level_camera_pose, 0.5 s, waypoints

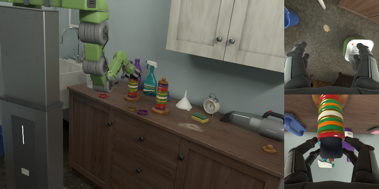R -15 473 1843, 39 64 66, -86 0 51, 67, tips 19 -42 147, 18 41 147, -18 36 146, -18 -36 146. L -727 588 1770, 0 100 0, 92 0 -39, 126, tips 18 74 147, 18 -74 147, -18 -74 147, -18 74 147. Base. Camera 646, 3 31 95, 100 -9 0
R496618711539564566414500551067t500500500i500500500m500500500r500500500 L318647693500600500592500461126t500500500i500500500m500500500r500500500 B500500500

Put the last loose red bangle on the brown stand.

R493617704539564566414500551097t500483500i500518500m500522500r500478500
